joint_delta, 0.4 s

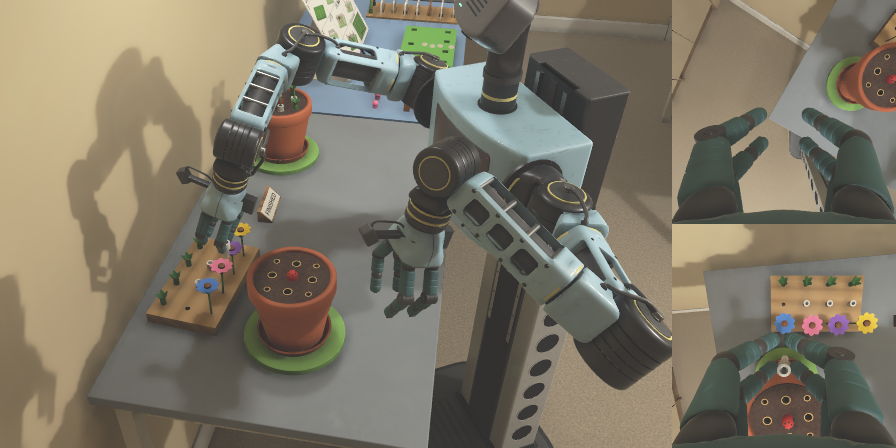R joints 110 15 -105 78 -86 86 5, 559 -66 227, 23 -16 -96, -57 -82 0, 3, tips 18 -12 130, 19 8 129, -19 14 131, -19 -14 131. L joints 98 77 -59 132 -75 108 -33, 360 273 330, 26 -1 -97, 0 -100 0, 35, tips 19 26 131, 19 -26 131, -19 -26 131, -19 26 131. Torso joints 681. Base. Camera 686 914 1038, -27 -73 -63, -94 34 0

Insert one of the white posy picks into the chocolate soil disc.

R511480516632511509649499t500500500i500500500m500496498r500504498 L500498500500499500501501t500500500i500500500m500500500r500500500 B500500500
